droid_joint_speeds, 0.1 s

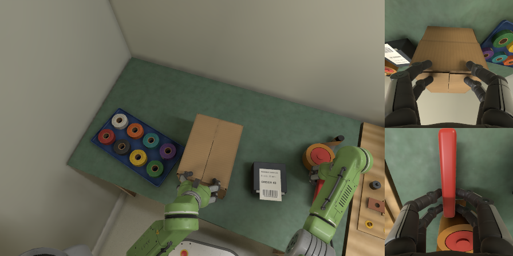R joints 22 15 24 57 40 -118 -63, 532 -378 887, 0 0 -100, 14 99 0, 20, tips 19 -18 147, 18 18 147, -18 18 147, -18 -18 147. L joints -38 -37 41 122 24 -121 -21, 386 54 1053, 55 -4 -84, 7 100 0, 65, tips 18 41 147, 18 -41 146, -18 -41 146, -18 41 146. Torso joints 824. Base. Camera 196 -19 1901, 40 16 -90, 23 -97 -6

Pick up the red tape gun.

[0.00, 0.00, 0.00, 0.00, 0.00, 0.00, 0.00, 0.97, 0.000, 0.055, -0.031, 0.000, -0.079, -0.042, 0.000, -0.081, -0.043, 0.000, 0.115, -0.049, 0.00, 0.00, 0.00, 0.00, 0.00, 0.00, 0.00, 0.48, 0.000, 0.000, 0.000, 0.000, 0.000, 0.000, 0.000, 0.000, 0.000, 0.000, 0.000, 0.000, 0.000, 0.000, 0.000, 0.00]
